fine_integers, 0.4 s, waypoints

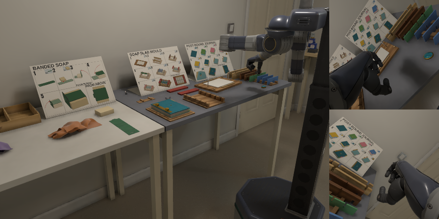R 350 -559 221, 53 -11 -84, 82 -16 54, 18, tips 17 24 106, 17 71 108, 6 44 74, -10 40 66, -21 39 59. L 323 -187 131, 17 3 -98, -85 50 -14, 23, tips 17 -20 106, 17 -73 107, 6 -44 75, -10 -40 66, -21 -39 59. Base. Camera -290 1521 583, 58 -73 -38, -79 -62 -2
35014,-55945,22094,20501,16842,4979,1808,1695,2412,10608,1681,7051,10755,575,4389,7396,-971,4024,6605,-2138,3937,5922,32261,-18655,13063,-14849,25755,-918,2317,1655,-2025,10631,1678,-7325,10732,609,-4358,7468,-981,-4032,6639,-2098,-3916,5943,0,0,0

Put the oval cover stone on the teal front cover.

35024,-55960,22072,20508,16848,4964,1835,1730,2420,10622,1642,7019,10755,572,4394,7412,-974,4048,6658,-2128,3870,5879,28808,-31463,3392,-15087,25985,549,2220,1664,-2046,10657,1688,-7309,10762,610,-4360,7479,-986,-4040,6658,-2154,-3910,5904,-3,-7,-1
